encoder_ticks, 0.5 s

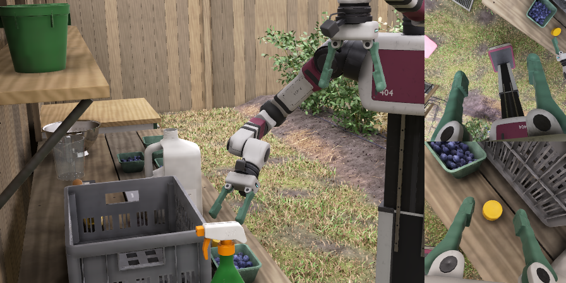R joints -18 48 104 -146 33 17, 399 -382 80, 76 -6 -64, -7 -100 0, 68. L joints 113 6 7 -156 115 -158, 527 -16 470, 0 0 -100, 0 -100 0, 100. Torso joints 908. Camera 1654 336 656, -83 -50 -25, -51 86 -3
1845,2596,3227,386,2427,2237,68,3337,2113,2127,269,3351,246,100,908

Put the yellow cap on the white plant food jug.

1924,2482,3025,475,2349,2007,62,3314,2112,2179,270,3379,259,100,908
